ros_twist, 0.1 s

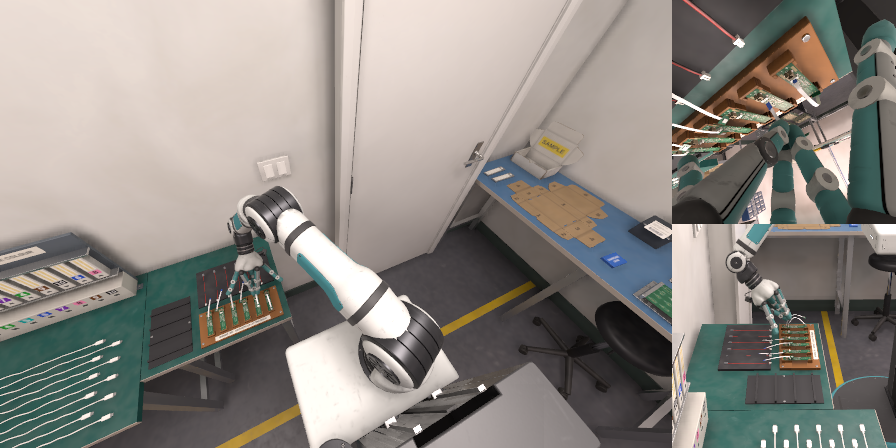R 476 289 878, -66 11 -74, -75 2 67, 0, tips 0 -5 150, 99 -32 140, 6 5 151, -6 5 151, -99 -32 140. Base. Camera 13 158 1731, 58 -26 -77, -40 -92 0

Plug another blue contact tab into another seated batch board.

twist: {linear: {x: 0.004, y: -0.002, z: 0.003}, angular: {x: 0.03, y: -0.01, z: 0.00}}
gripper: {position: 0.000}
thumb: {thumb_x: 0.000, thumb_y: 0.000, thumb_z: 0.000}
index: {index_x: 0.000, index_y: 0.000, index_z: 0.000}
middle: {middle_x: 0.000, middle_y: 0.000, middle_z: 0.000}
ring: {ring_x: 0.000, ring_y: 0.000, ring_z: 0.000}
little: {little_x: 0.000, little_y: 0.000, little_z: 0.000}
cmd_vel: {linear: {x: 0.000, y: 0.000}, angular: {z: 0.00}}
